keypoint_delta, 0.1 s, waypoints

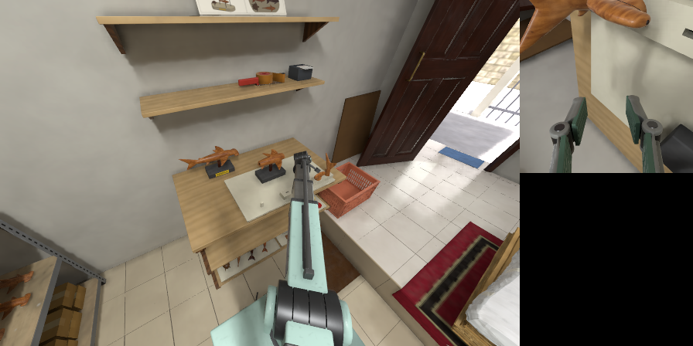R 308 710 880, 38 67 63, -54 72 -44, 44. Base. Camera 877, 0 67 74, 100 0 0

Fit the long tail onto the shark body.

R622451552481575438454536428 B500500500
